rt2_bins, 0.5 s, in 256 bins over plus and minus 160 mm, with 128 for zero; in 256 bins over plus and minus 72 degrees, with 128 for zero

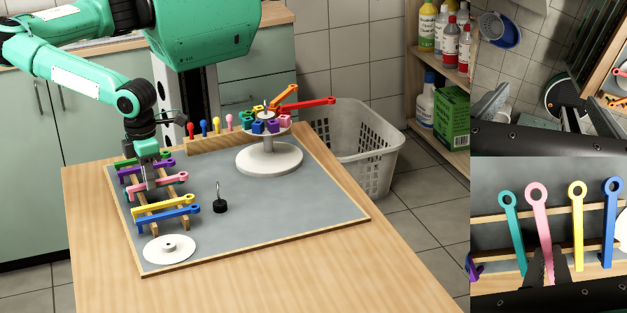R 603 -385 942, 1 0 -100, 100 -9 1, 13. L 569 347 1239, 0 0 -100, 0 -100 0, 110. Base. Camera 2109 -819 1794, -81 35 -46, 44 89 -9

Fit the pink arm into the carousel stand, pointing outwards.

0 131 179 162 127 128 220 255 128 128 128 128 128 128 0 128 128 128
